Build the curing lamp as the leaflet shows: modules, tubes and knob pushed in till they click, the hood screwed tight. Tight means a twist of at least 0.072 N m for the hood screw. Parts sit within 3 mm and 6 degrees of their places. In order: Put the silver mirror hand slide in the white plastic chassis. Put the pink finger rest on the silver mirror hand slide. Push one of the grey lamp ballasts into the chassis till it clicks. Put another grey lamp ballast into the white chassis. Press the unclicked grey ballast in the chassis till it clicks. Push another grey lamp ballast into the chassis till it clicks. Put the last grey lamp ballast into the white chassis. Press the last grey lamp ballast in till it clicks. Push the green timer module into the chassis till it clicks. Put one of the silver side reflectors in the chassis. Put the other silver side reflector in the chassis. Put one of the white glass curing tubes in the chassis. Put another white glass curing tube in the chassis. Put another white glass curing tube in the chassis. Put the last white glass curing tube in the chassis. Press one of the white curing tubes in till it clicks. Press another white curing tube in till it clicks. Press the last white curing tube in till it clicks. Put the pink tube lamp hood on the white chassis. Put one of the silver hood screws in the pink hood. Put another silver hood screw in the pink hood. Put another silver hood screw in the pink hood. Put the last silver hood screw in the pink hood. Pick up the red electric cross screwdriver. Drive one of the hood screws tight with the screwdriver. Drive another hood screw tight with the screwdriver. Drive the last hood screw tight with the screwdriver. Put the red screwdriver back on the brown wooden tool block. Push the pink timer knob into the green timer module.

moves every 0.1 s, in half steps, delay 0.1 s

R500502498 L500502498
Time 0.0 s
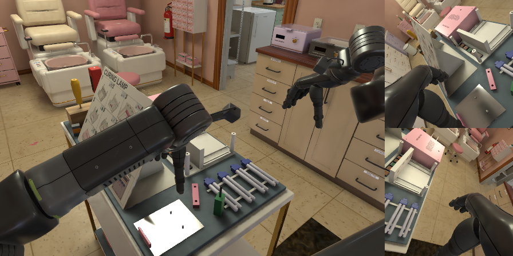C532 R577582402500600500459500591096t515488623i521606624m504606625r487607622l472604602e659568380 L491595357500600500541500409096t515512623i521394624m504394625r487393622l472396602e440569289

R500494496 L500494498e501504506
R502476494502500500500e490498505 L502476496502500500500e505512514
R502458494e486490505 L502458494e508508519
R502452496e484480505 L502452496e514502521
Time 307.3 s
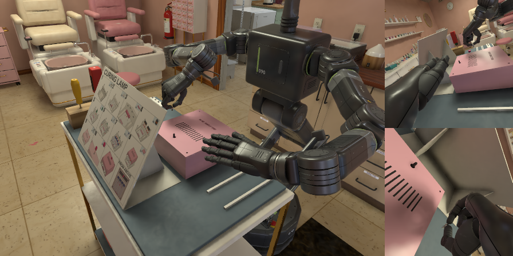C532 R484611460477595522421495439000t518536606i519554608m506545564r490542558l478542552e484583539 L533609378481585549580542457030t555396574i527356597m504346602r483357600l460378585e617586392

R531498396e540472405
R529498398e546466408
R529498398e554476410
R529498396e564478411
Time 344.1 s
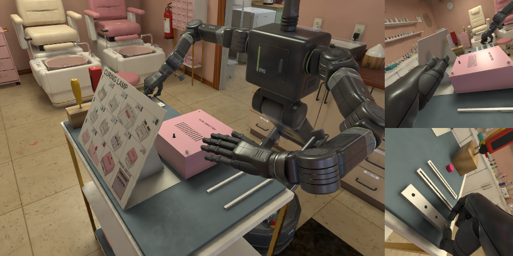C532 R452640546477595522421495439006t518531606i518562607m506543574r490540566l479540559e508572622 L533608378481585549580542457030t555396574i527356597m504346602r482355598l460378585e616585392

hold
Rt500504500i500496500
hold
Rt500504500i500495500
Ri501495500
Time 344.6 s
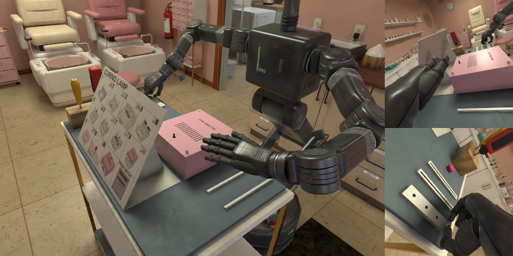C532 R453640546477595522421495439002t518534606i518559608m506543574r490540566l479540559e508572622 L533608378481585549580542457030t555396574i527356597m504346602r482355598l460378585e616585392

Rt500502500i501495500
Rt500502500i501495500
Rt500499499i500499499
Rt500502498i500497497m500500498r500500498l500500498
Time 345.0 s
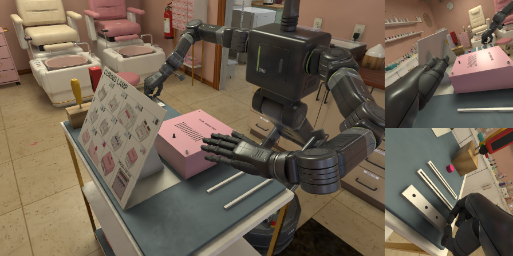C532 R453640546477595522421495439000t517536607i519555609m506543574r490540566l479540559e508572622 L533608378481585549580542457030t555396574i527356597m504346602r482355598l460378585e616585392

Rm500500497r500500497
Rt501504499i501497499m500500497l500500497
Rm500500497r500500497
Rt501504498m500500497r500500497l501500498
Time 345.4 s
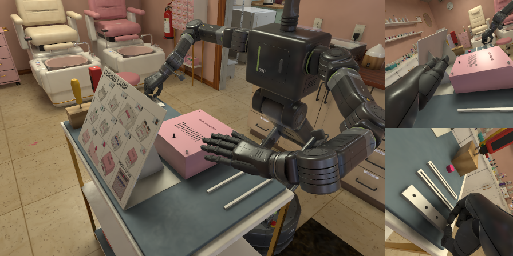C532 R453640546477595522421495439000t517535606i519554607m506543571r490540564l479540557e508572622 L533608378481585549580542457030t555396574i527356597m504346602r482355598l460378585e616585392

Ri500496498m500500497r500500497l501501498
Rt500504498m500500497r500500497l500501498
R500494500
R502484500m500501498r500501498l500500498
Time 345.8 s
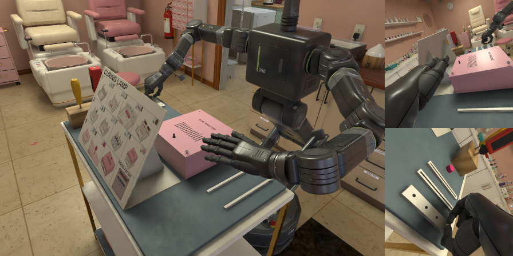C532 R453640546477595522421495439000t518535606i519555608m506543567r490540560l479540554e508572622 L533608378481585549580542457030t555396574i527356597m504346602r482355598l460378585e616585392

R506464495
R515442485
R529428466m500501499r499501499l500501499
R543426445
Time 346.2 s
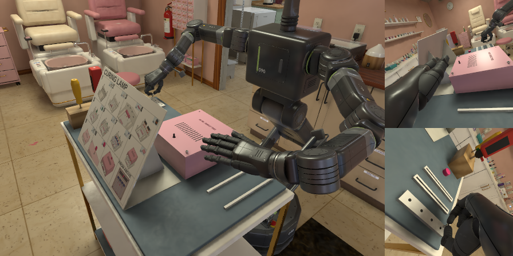C532 R454634544477595521421495439000t518535606i519555608m506544565r491541558l479540553e508572623 L533608378481585549580542457030t555396574i527356597m504346602r482355598l460378585e616585392

R552428432
R556430428e448470447
R559438425e445460435
R561448421e443454419 Le500500498
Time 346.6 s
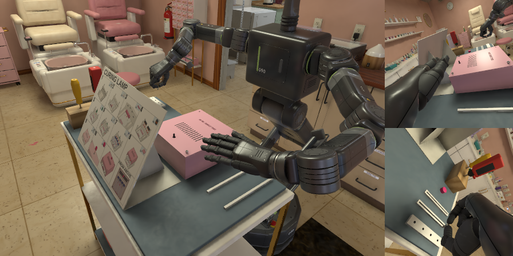C532 R463619532477595521421495439000t518535606i519555608m506545564r490542557l478541552e501568616 L533608378481585549580542457030t555396574i527356597m504346602r482355598l460378585e616585392

R565464415e442454405
R566480413
R568492411
R570498410
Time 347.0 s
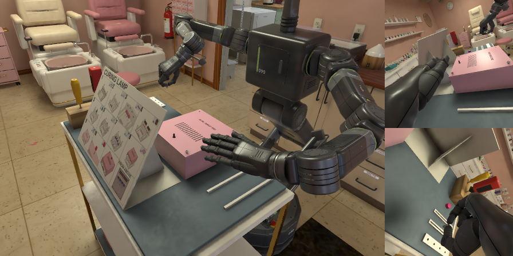C532 R476612514477595522421495439000t518535606i519555608m506545564r490542557l478541552e489559597 L533609378481585549580542457030t555396574i527356597m504346602r482355598l460378585e617585392

R572500412e469472365
R572498412e482474362
R572498414e496476361
R574498414e506484362
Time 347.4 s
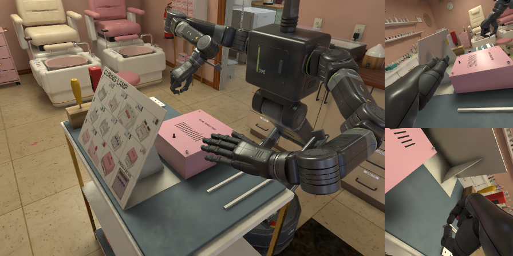C532 R490612496477595522421495439000t518535606i519555608m506545564r490542557l478541552e482553569 L533608378481585549580542457030t555396574i527356597m504346602r482355598l460378585e617585392

R569498416e515492371
R565498421e524496382
R553506438e522502410
R533518463e517510439
